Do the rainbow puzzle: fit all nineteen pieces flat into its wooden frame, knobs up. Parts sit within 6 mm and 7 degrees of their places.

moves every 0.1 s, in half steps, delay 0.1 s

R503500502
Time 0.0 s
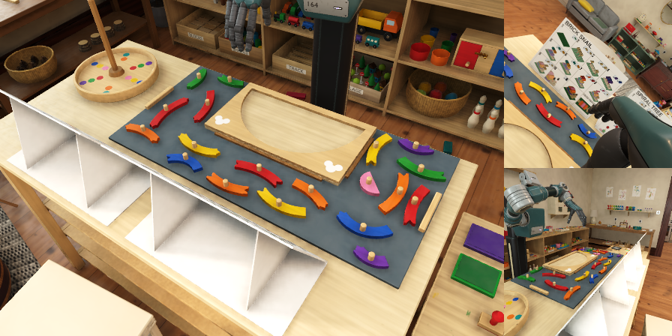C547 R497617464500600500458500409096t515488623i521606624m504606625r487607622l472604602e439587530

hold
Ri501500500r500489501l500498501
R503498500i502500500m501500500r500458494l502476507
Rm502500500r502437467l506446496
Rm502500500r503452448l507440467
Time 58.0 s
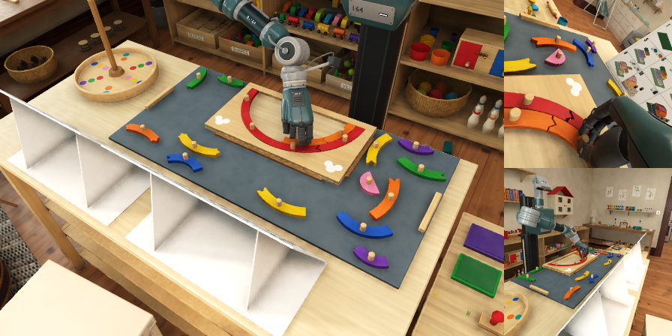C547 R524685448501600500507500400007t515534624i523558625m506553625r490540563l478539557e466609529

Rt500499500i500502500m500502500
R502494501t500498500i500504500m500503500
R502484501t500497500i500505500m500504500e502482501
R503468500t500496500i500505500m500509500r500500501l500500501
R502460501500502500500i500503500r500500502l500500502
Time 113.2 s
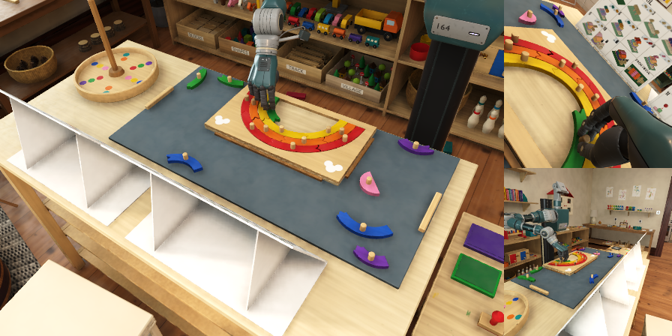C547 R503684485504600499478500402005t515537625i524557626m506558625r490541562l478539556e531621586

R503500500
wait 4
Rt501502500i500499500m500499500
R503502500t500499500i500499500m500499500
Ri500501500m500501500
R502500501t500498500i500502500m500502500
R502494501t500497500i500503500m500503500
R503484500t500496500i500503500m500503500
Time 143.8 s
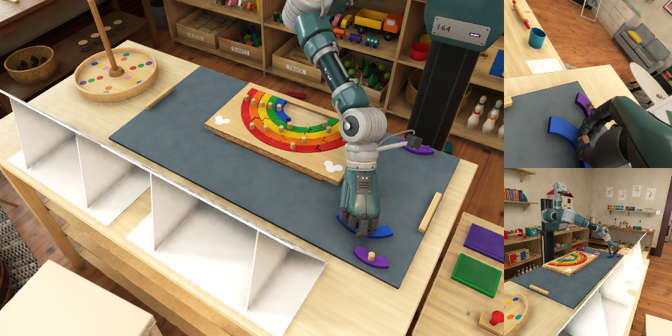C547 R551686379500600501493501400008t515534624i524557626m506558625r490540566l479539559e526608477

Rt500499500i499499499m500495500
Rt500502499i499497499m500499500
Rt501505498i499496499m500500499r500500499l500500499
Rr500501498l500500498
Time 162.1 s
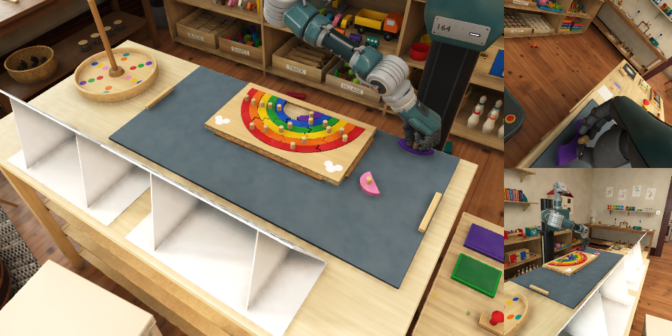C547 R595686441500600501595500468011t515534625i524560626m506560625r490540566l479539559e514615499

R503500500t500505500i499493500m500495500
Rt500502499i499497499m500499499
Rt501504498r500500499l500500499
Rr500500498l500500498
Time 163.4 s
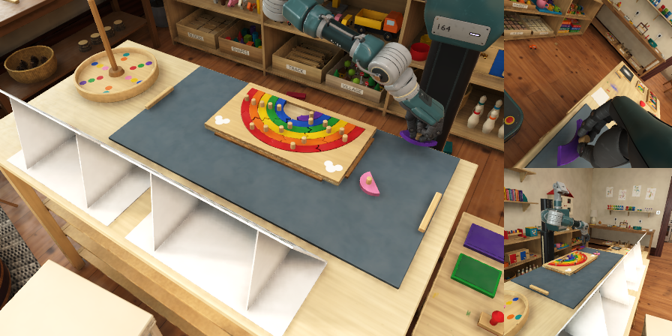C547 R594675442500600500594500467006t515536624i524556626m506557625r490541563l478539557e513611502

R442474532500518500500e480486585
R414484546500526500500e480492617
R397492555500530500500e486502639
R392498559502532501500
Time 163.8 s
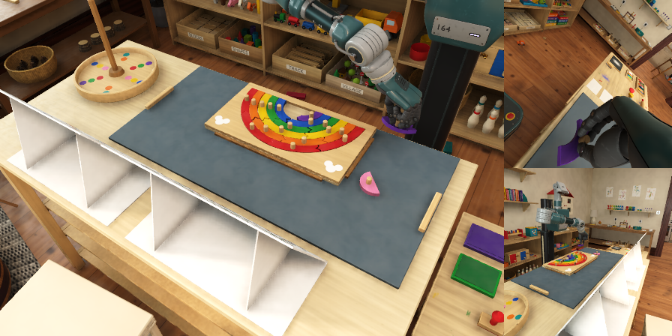C547 R576671450500600500587500451006t515536624i524556626m506557625r490541563l478539557e509609526

R390502561502534501500
R389502559502534501500
R388500561500534500500
R388498561500532500500
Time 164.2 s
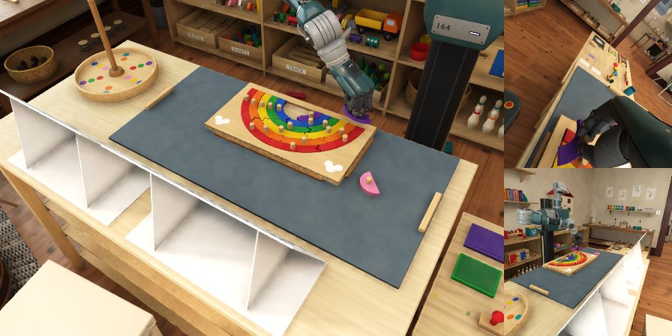C547 R552672463501600500572500430006t515536624i524556626m506557625r490541563l478539557e513613557

R389498559502532501500
R390500558502534501500
R396500557502532501500e542512568
R405502551500528503500e536512552
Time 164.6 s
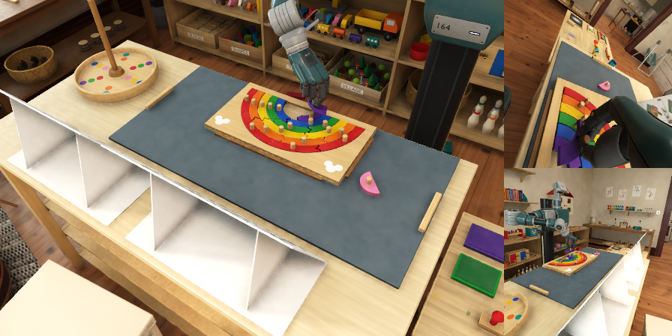C547 R527672476501600500553500415006t515536624i524556626m506557625r490541563l478539557e522615575

R431514536500520503500e525510531
R461528523502512501500
R484534508502506501500
R496532502
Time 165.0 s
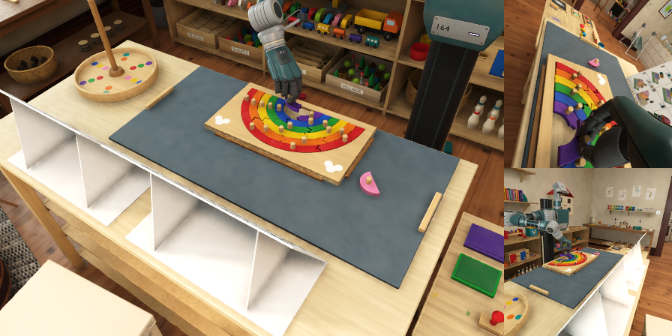C547 R516677481500600500543500410006t515536624i524556626m506557625r490541563l478539557e525616579

R503518500
hold
R504500501
hold
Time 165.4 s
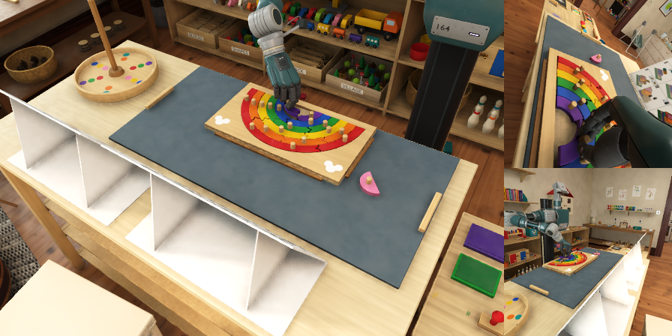C547 R516679481500600501543501410006t515536624i524556626m506557625r490541563l478539557e525616579

hold
R503502500498496499500
R502508501500494497500
R502514501
R503516500
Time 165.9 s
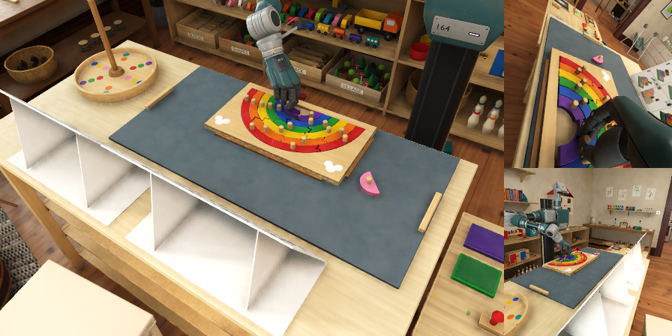C547 R516681481501600500545500411006t515536624i524556626m506557625r490541563l478539557e524616578

R502514501500498500500
R500510500
R500506500
hold
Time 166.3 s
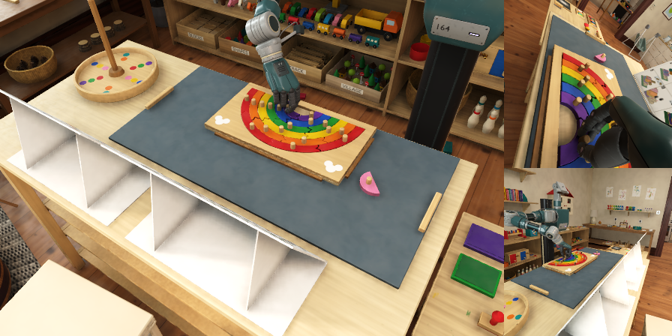C547 R516684481502600500546500411006t515536624i524556626m506557625r490541563l478539557e524616577

hold
hold
R503500500t500502500i500499500
R503502500t500499500i500499500m500499500
Ri500501500m500501500
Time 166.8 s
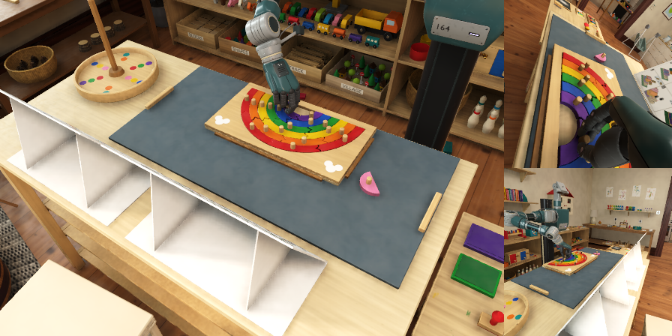C547 R516684481502600500546500411006t515535625i524556626m506557626r490541563l478539557e524616577

R503500502t500498500i500502500m500502500
R503494502t500498500i500504500m500503500
R502484501t500497500i500504500m500504500
R503468500t500495500i500508500m500506500r500500501l500500501
R504458498i500506500r500500502
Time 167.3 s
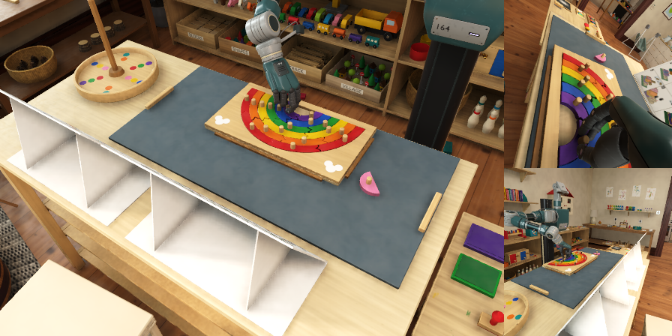C547 R516682481502600501546500411013t515532624i524560626m506561625r490541563l478539557e524616578

R511464488500506500500i500503500l500500502
R519474471500514500500
R535482446500528500500r500499501
R549490424500542500500
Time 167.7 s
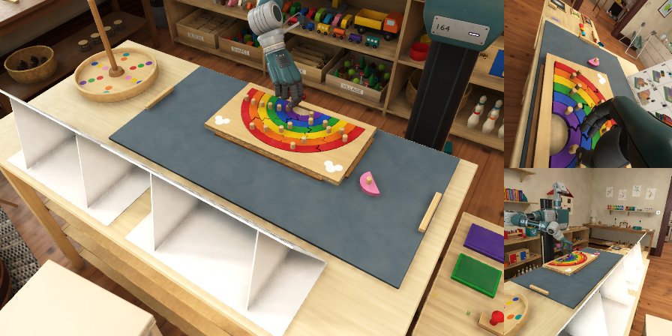C547 R518675477502600501539500408021t514529624i524565626m506565625r490541565l478539559e523616576

R559494414499548502500l501500500
R559496414499548502500
R558498416500548500500
R555498416500548500500e459490400
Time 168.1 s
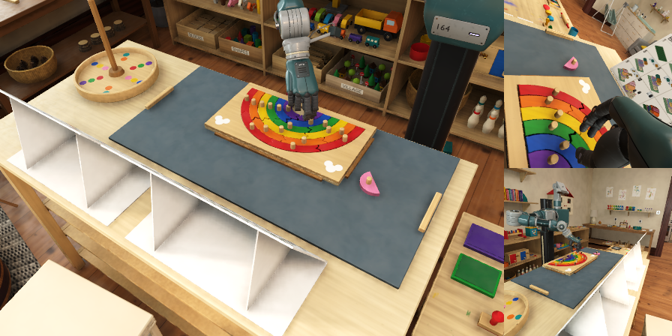C547 R530674459501600501506500400021t514529624i524565626m506565626r490540566l479539559e515615561

R557498413497548500500
R562498406497552500500
R565500402500556500500
R566498397500558500500e499502317
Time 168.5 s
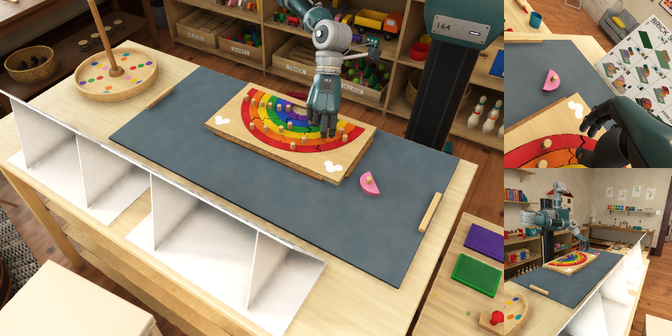C547 R543674440501600500469500405021t514529625i524565626m506565626r490540566l479539559e508615530

R567500400500558500500e519500317
R563502405499554502500
R555510419499546502500
R540526445500532500500
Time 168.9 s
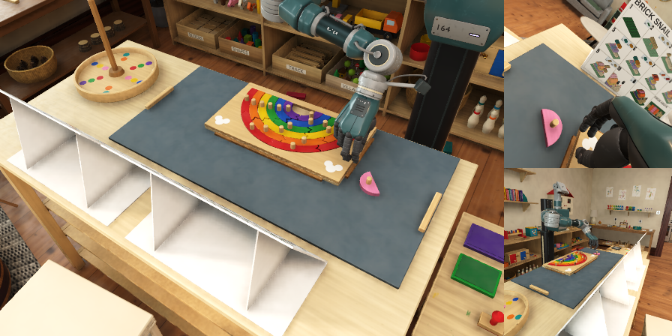C547 R556675418500600500434500425021t515529625i524565626m506565626r490540566l479539559e516616494

R524534471500518500500
R511522488500508500500
hold
R503500500
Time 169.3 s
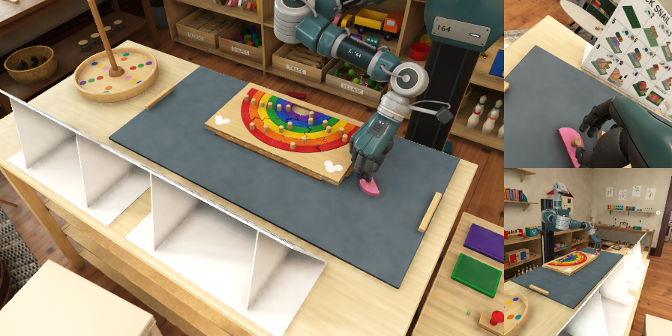C547 R560680412501600500425501434021t515529625i524565626m506565626r490540566l479539559e519620487

hold
R502504501
R503512502
R503520502e500504500
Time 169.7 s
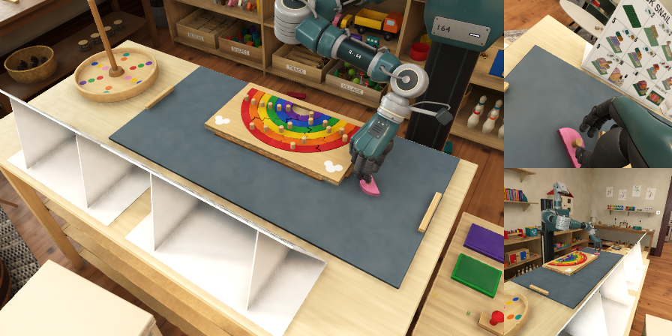C547 R560681413501600500425501434021t515529625i524565626m506565626r490540566l479539559e519621487

R503524500
R503522500t500505500i500494500m500496500
R502514501i500493500m500495500
R502506501t500505500i500493500m500494500
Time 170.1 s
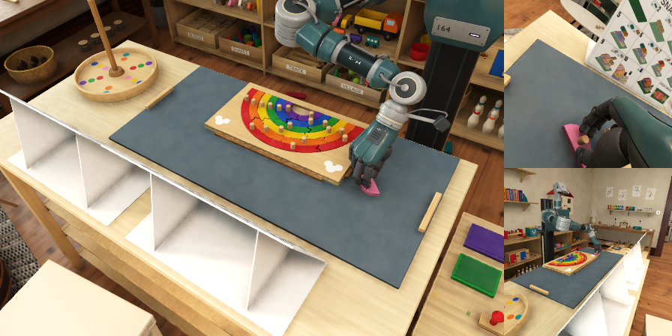C547 R561686412501600500425501434014t515532625i524560626m506562626r490540566l479539559e520622487

Rt500505500i499493500m500494500
Rt500505500i499493500m500494500
Rt501500500m500494500
Ri500497498m500494499
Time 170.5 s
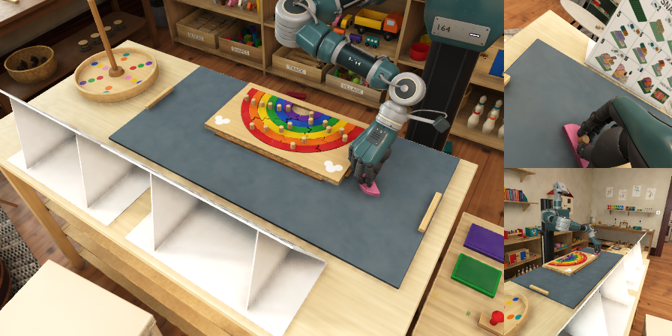C547 R560686412501600500425500434006t515534625i524555627m506555626r490540566l479539559e520622487

Rt501506498i499494498m500499499l500500499
Rr500500498l500500498
hold
Rr500501498
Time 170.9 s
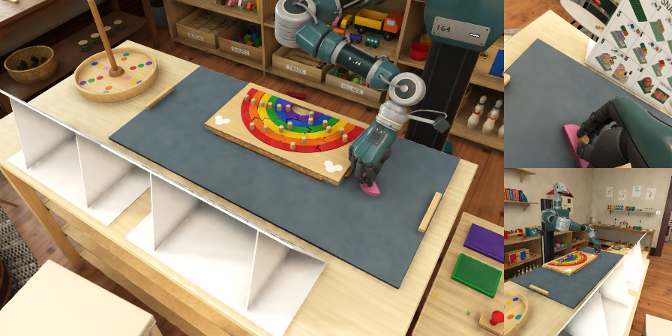C547 R560686412501600500425500434005t515534625i524554627m506554625r490540564l479539558e520622487

R503498500
R503488500
R502474501
R502454501
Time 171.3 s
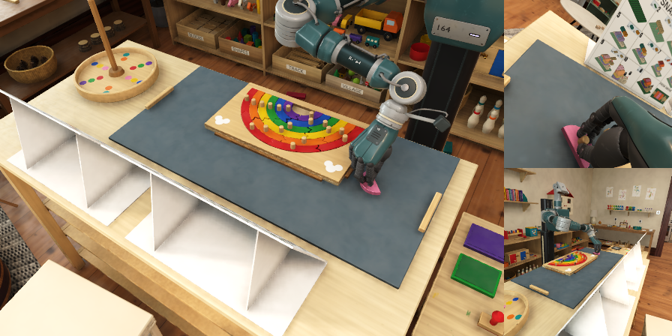C547 R560684412501600500425501434005t514534625i524554627m506555625r491541563l479539557e520621487

R499444502
R490448510500494500500
R474462525500486500500e475472547
R451476549500476500500e461478590
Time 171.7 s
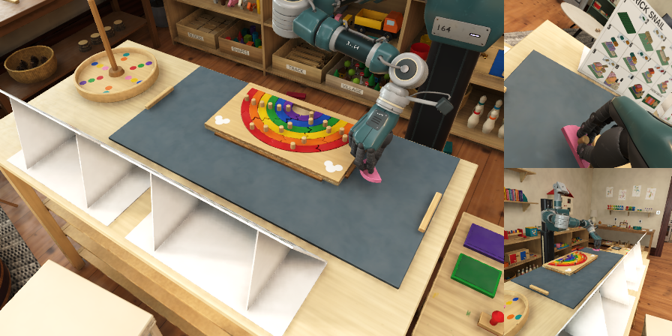C547 R557673415501600500428501430005t514534625i524554627m506555625r491541563l479539557e517615492

R436484570500466500500e455490628
R430492588500460500500
R432498599500458500500
R438500611501458498500
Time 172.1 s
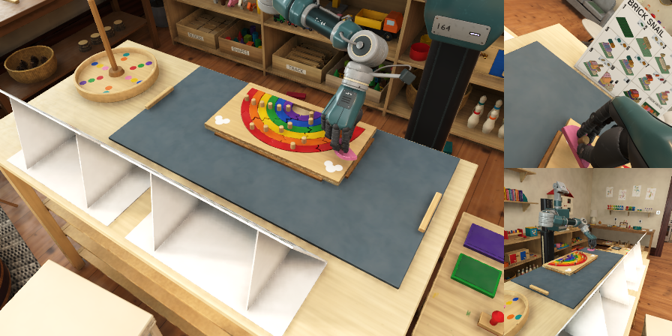C547 R542671433501600500450501413005t514534625i524554627m506555625r491541563l479539557e508614524

R443500620501458498500
R448500631501458498500
R454500635501458498500
R463500637500460500500
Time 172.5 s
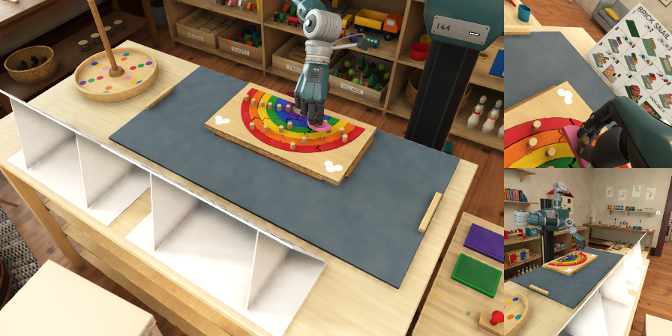C547 R531672460502600501480502402005t514534625i524554627m506555625r491541563l479539557e516615564

R471504623500464500500e586508633
R481516590502474501500e566508586
R491528553502486501500e540508547
R498534523503494500500
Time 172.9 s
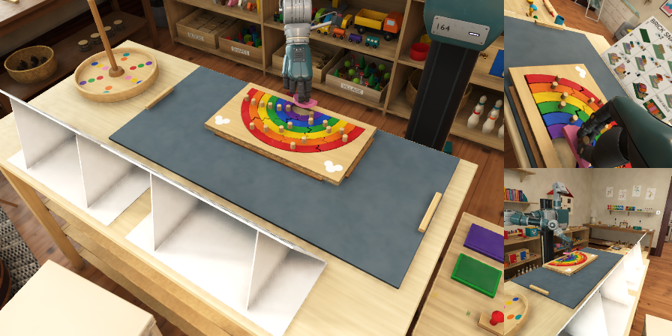C547 R526674479502600501498501400005t514534625i524554627m506555625r491541563l479539557e528616583

R500532507
R500518500
hold
hold
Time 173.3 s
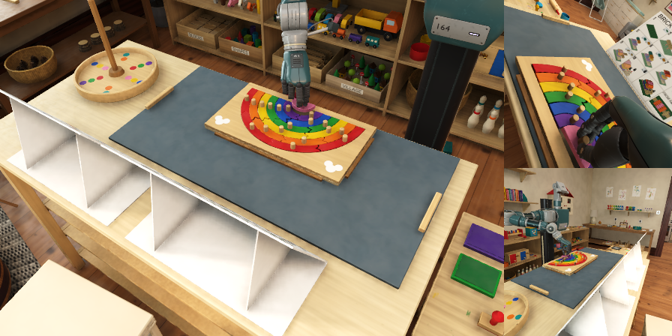C547 R525679481502600502500502400005t514534625i524554627m506555625r491541563l479539557e530616585

R503500500496504499500
R502502501492510497500
R503508502
R504510501
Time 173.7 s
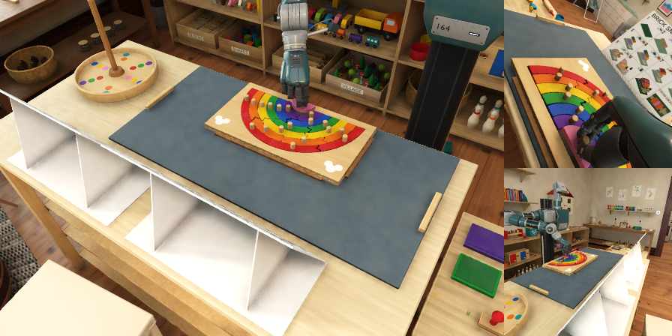C547 R525680481504600499496499400005t514534625i524554627m506555625r491541563l479539557e531616586

R503512500
R501514498
R503514500
R504510501
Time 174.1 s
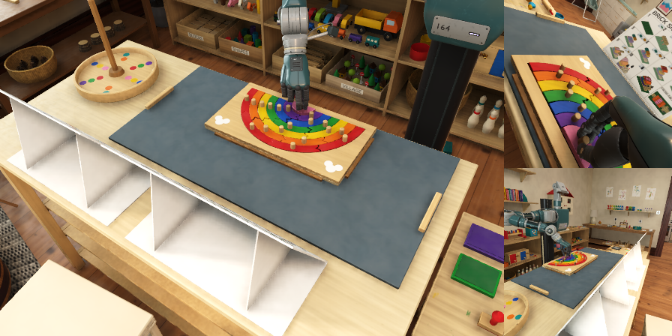C547 R526683481504600499496499400005t514534625i524554627m506555625r491541563l479539557e530616586

R504506501
hold
R503502500
hold
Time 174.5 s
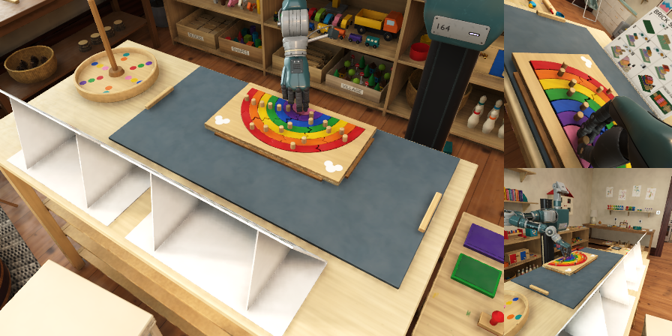C547 R526684481504600499495499400005t514534625i524554627m506555625r491541563l479539557e530616585

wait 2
Rt501503499i499498499
Rt499500500i500499500
Rt500499500i500501500m500501500
Rt500498500i500502500m500502500
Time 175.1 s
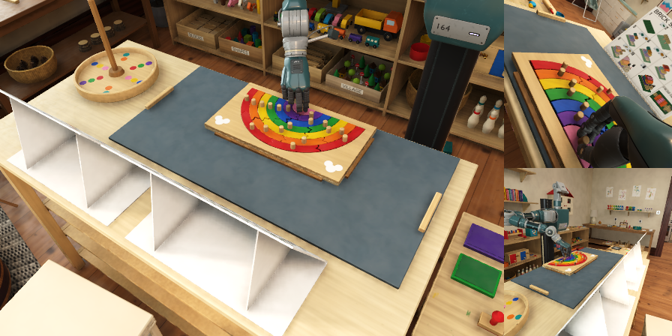C547 R526684481504600499496499400007t514533625i525555627m506555625r491541563l479539557e530616585

R503494500t500498500i500505501m500503500
R503484500t501498500i500505500m500504500
R503468500t501493500i500513499m500508500r500500501l500500501
R503456500t501501500i500506500m500501500r500500502
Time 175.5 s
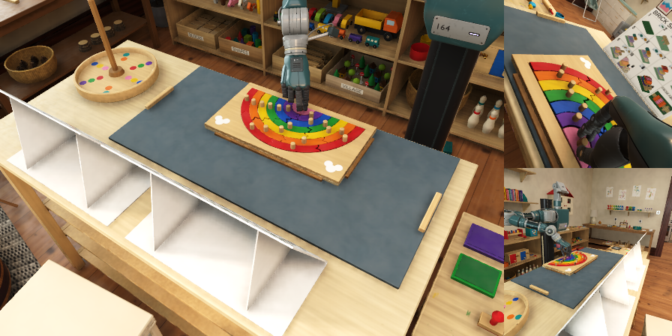C547 R526681481504600499495499400015t514529625i524559628m506560625r491541563l479539558e531616586

R502442501t501497500i500509499m500504500l500500502
R502432504t500493500i500508499m500508500
R499430512t500487500i500512499m500514500r500499501
R495432521i500510499m500512500e520512517
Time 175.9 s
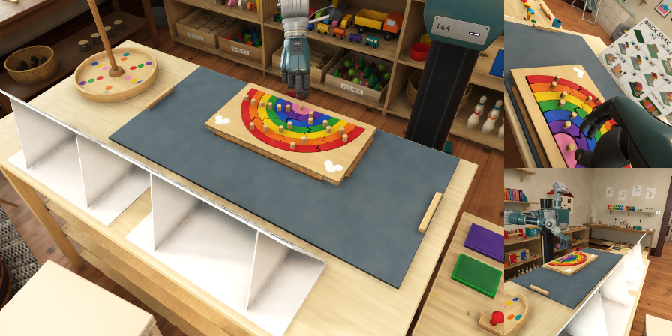C547 R525667482504600499495499400033t515522625i524570626m506570625r491541565l479539559e533616589

R493440527
R491450528
R492464524
R494476518
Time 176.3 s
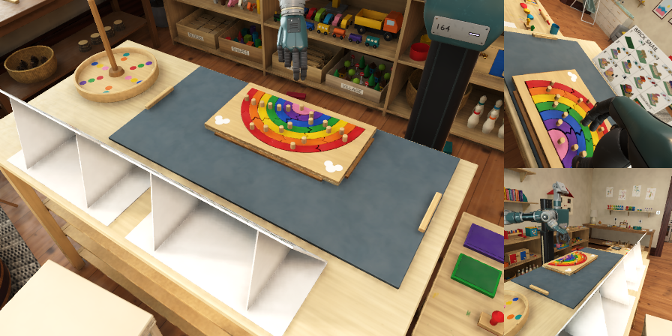C547 R523656488504600498496499400045t515517625i524577626m506577625r491540566l479539560e538618593

R497488510
hold
hold
hold
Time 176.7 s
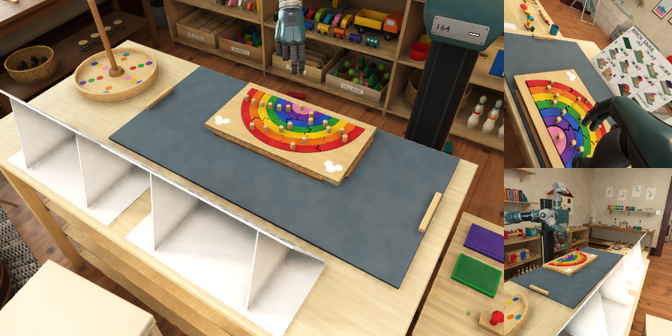C547 R522655490504600499496499400045t515516625i524577626m506577625r491540566l479539560e539618593

hold
hold
hold
hold
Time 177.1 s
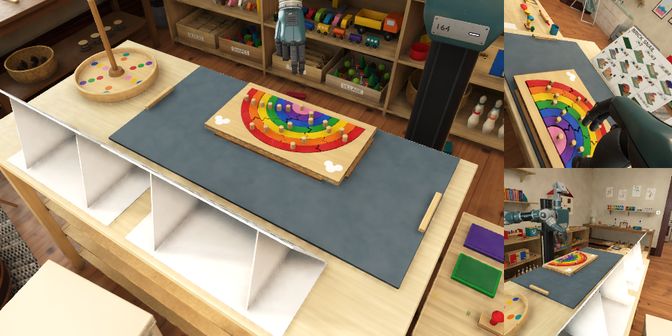C547 R522655490504600499496499400045t515516625i524577626m506577625r491540566l479539560e538618593

hold
hold
hold
hold
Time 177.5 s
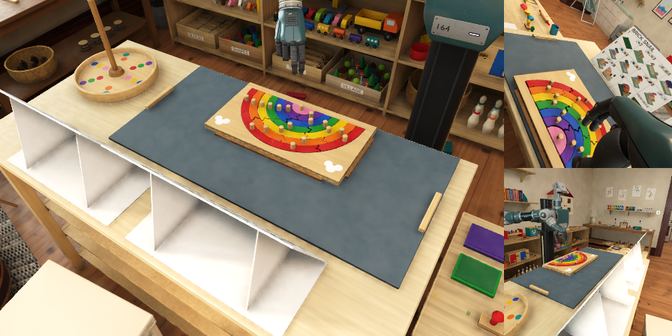C547 R522655490504600499496499400045t515516625i524577626m506577625r491540566l479539560e538618593

done
